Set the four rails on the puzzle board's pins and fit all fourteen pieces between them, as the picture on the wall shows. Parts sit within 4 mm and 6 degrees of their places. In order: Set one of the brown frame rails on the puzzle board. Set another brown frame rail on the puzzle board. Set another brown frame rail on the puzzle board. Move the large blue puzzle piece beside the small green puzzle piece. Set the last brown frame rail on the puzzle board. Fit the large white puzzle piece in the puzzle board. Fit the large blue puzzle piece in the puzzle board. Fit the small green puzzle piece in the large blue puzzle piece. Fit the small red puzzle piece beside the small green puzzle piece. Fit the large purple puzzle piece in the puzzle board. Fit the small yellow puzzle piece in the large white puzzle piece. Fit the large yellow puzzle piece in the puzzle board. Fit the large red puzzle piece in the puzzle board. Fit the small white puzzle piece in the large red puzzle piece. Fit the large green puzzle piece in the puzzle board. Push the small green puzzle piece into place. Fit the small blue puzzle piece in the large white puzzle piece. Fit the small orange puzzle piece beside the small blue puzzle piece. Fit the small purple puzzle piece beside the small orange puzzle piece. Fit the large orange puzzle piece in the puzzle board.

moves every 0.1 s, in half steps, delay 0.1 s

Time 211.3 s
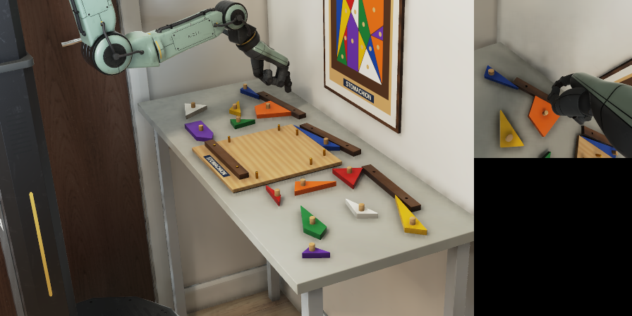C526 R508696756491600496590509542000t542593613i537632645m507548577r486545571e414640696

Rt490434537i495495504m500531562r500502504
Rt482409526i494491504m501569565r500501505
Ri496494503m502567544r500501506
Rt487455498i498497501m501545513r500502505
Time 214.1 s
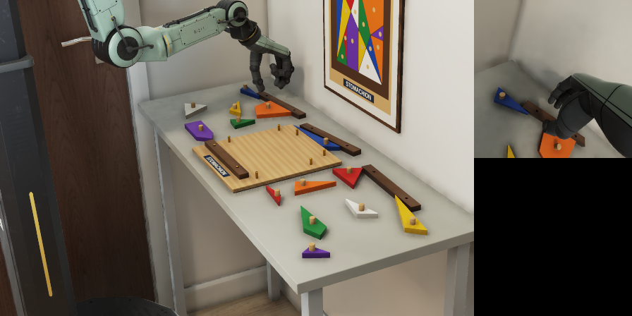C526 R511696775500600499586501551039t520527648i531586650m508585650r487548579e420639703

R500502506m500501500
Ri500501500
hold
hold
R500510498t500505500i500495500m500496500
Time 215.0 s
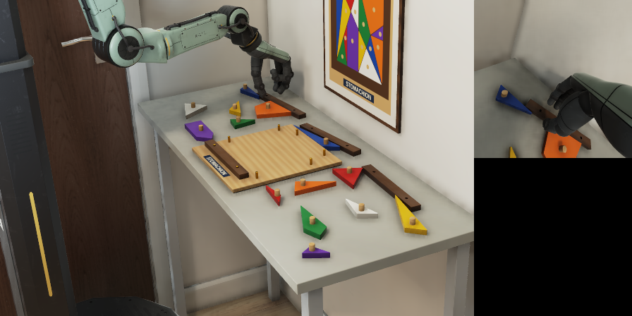C526 R511701776499600500585500552031t520532649i531581650m508582650r487548580e421639703

R500514500t500505500i500495500m500495500
R500506498t500505500i500494500m500495500
Rt500500499i500499500m500495500
Rt500505498i500497499m500498499
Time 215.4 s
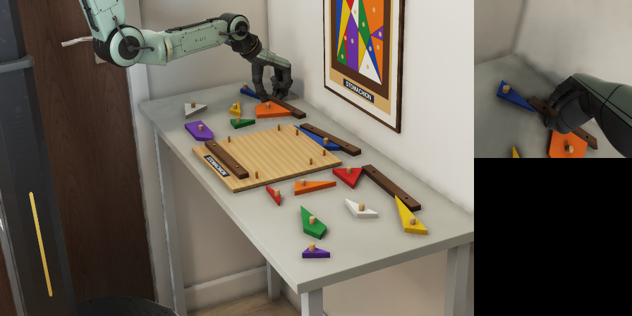C526 R511705776499600500585500552022t520536649i531576650m508577650r487548580e421639703

R500502500t501514496i499494498m499495497r500500497
Rt502523493i499490497m499492496r500500496
Rt502524493i498489497m499490496
Ri498489496r500500496
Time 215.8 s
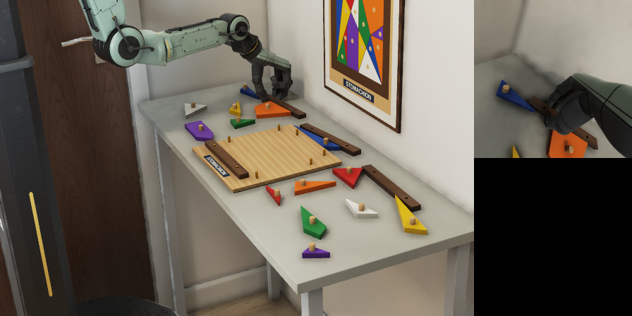C526 R511706776499600500585500552019t520537648i531575650m508575649r487548577e421639703

R500494500
R500476500r500500497
R502458494r500501497
R504450480
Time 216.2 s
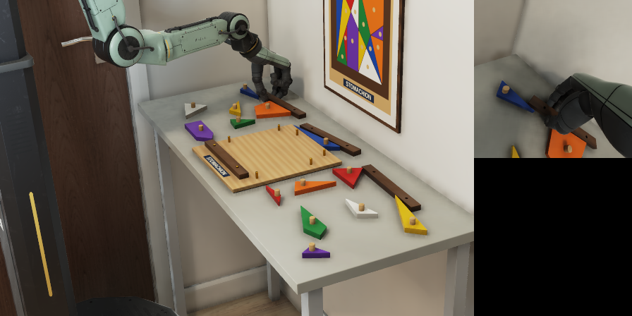C526 R511703776499600500585500552018t519538648i530575650m508575650r487548573e420639703

R510458458500502500500r500501497
R516478428500504500500
R524494402500506500500r500501497
R528500386500506500500
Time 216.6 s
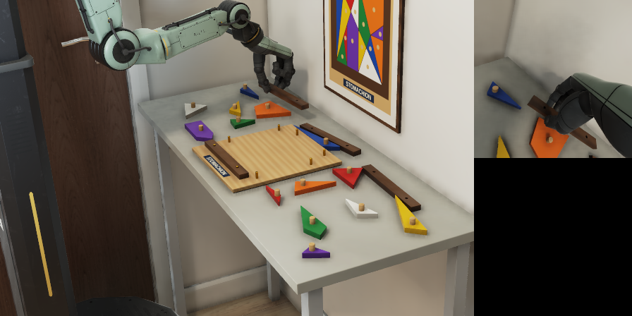C526 R513695766500600500586500551018t519538648i530575650m508575650r487550570e418640699

R528500380500506500500
R528502378500506500500r500502499
R530500378498506498500
R528500378498506498500
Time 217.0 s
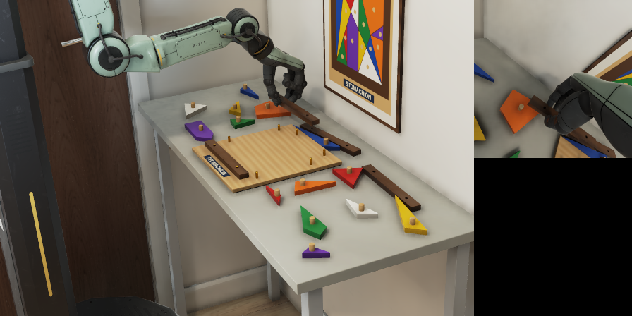C526 R520695740500600502588499547018t519538648i530575650m508575650r487551568e414641693

R528502380498506500500
R526502388498506500500
R522502408498506500500
R516502438498504500500
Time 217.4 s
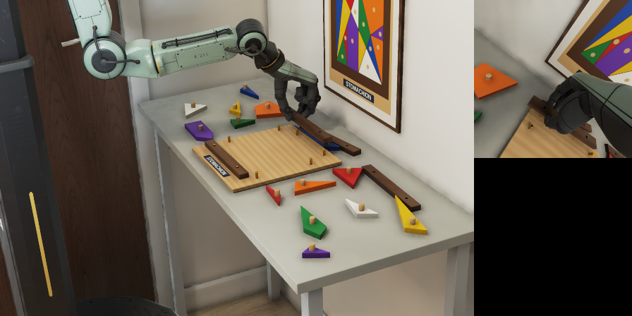C526 R526695714501600502590499543018t519538648i530575650m508575650r487552567e415641689

R510500466
R504500486
hold
hold
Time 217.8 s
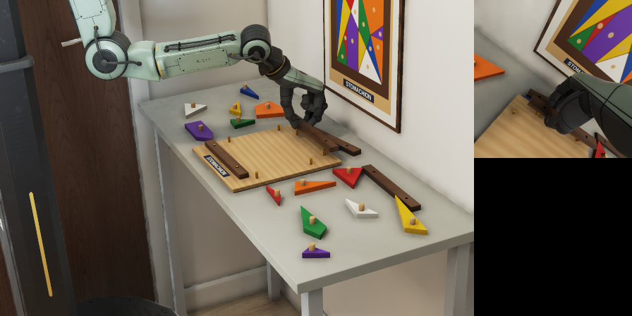C526 R529696704500600501591499542018t519538648i530575650m508575650r487552567e417640688

hold
R496502500498502500500
R494504500496502498500
R492506500
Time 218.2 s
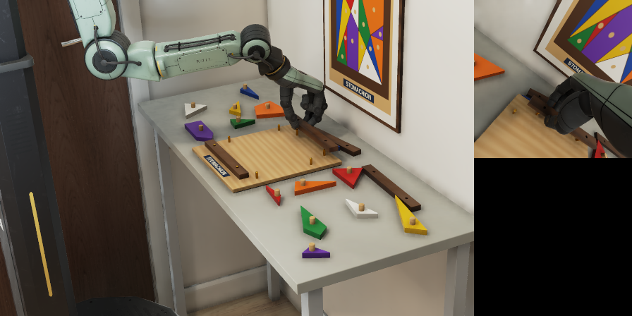C526 R528696704500600501591499541018t519538648i530575650m508575650r487552567e417640688

R492506498498500498500
R496508498498500500500
R502508502
R504508504
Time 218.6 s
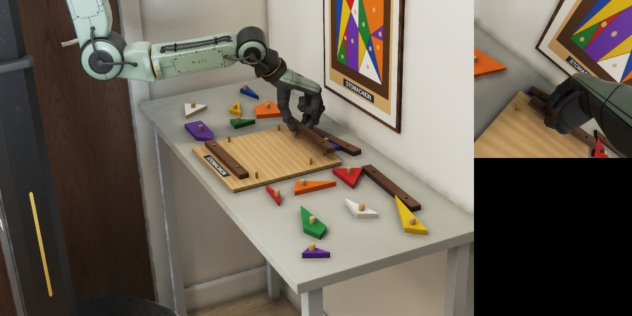C526 R527697704502600499591499541018t519538648i530575650m508575650r487552567e415641688

R504510502
R502510500
R500510500
R500514500
